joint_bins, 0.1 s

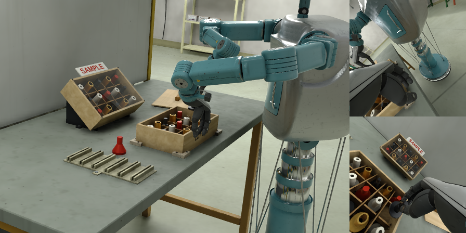R joints 93 10 -96 113 55 -111 129, 427 -28 143, 0 -1 -100, 87 -49 1, 6, tips 15 36 124, 24 57 125, 6 58 125. L joints 98 56 -106 84 127 -81 -101, 439 303 111, 0 5 -100, 53 85 4, 24, tips 15 -27 124, 24 -66 125, 6 -66 125. Torso joints 309. Base. Camera 613 1779 628, -6 -95 -30, -100 4 8

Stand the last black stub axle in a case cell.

132 126 120 126 130 133 133 0 128 128 128 128 128 128 128 128 128 128 128 128 128 128 128 128 64 128 128 128 128 128 128 128 128 128 128 128 128 128
